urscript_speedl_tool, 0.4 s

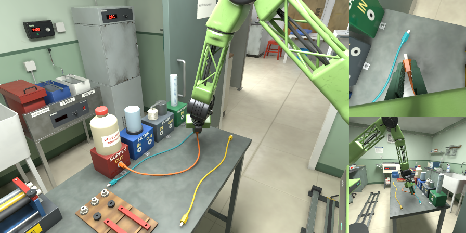R 102 610 926, 2 85 52, 100 0 -4, 17. Base. Camera 662, -1 49 87, 100 2 0

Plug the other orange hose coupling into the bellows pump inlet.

speedl(in_tool([-0.025, -0.092, -0.015, 0.35, 0.01, -0.60]), a=5)
rq_move(255)
set_base([0.000, 0.000, 0.000])
